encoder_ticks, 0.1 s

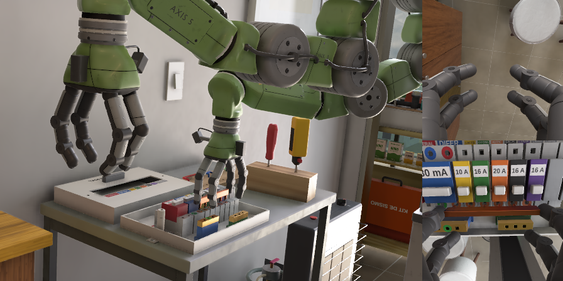R joints -46 -12 60 49 139 120 -85, 372 107 922, 0 0 -100, 0 -100 0, 106, tips 19 -62 146, 18 60 146, -18 49 147, -18 -51 147. L joints 74 1 82 34 107 162 39, 207 643 1125, 0 0 -100, -99 -11 0, 39, tips 18 28 146, 18 -27 146, -18 -27 146, -18 28 147. Torso joints 835. Base. Camera -324 1145 1313, 57 -80 -21, -80 -59 8
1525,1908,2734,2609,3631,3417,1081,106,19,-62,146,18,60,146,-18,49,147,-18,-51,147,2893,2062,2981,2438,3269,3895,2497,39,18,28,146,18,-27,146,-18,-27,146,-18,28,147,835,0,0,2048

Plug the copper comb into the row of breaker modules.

1524,1910,2730,2609,3633,3413,1083,91,19,-55,147,18,51,147,-18,49,147,-18,-51,147,2893,2062,2981,2438,3269,3895,2497,38,18,28,146,18,-27,146,-18,-27,146,-18,28,147,835,0,0,2048
